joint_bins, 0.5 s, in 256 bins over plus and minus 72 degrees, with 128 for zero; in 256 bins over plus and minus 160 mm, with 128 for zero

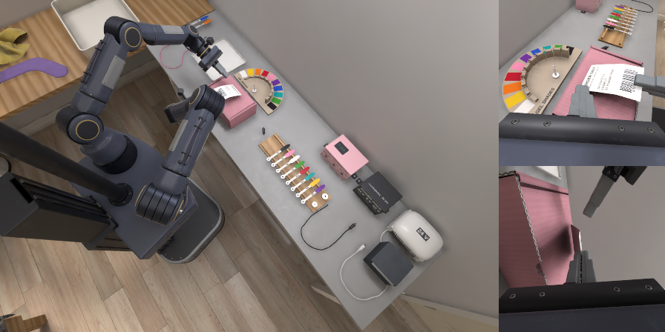R joints -20 84 23 94 38 -95 51, 555 63 134, 96 -20 -21, 20 -4 98, 0. L joints 7 68 -10 55 50 67 62, 653 110 139, 11 -81 -57, -99 -14 0, 0. Torso joints 570. Base. Camera 129 -495 1063, 26 22 -94, 66 -75 0

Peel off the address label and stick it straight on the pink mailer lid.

128 135 126 124 126 128 131 1 121 131 132 136 131 115 126 9 128 128 128 128
